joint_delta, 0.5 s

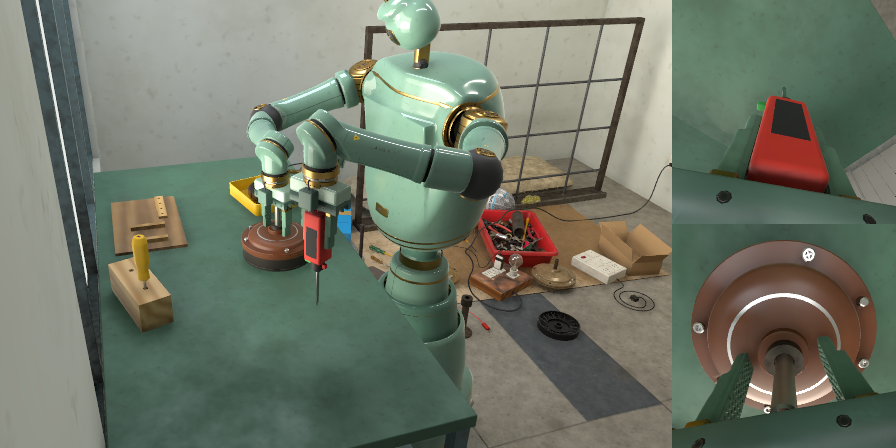R joints 77 17 -78 96 114 -121 101, 448 -34 80, -2 0 -100, -29 96 0, 62. L joints 106 52 -85 89 140 -126 106, 519 320 244, 1 0 -100, -40 92 0, 42. Torso joints 330. Base. Camera 1026 1250 842, -45 -76 -47, -87 49 4

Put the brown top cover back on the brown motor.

R534503496510539492518500 L502500500501502499501490 B500500500
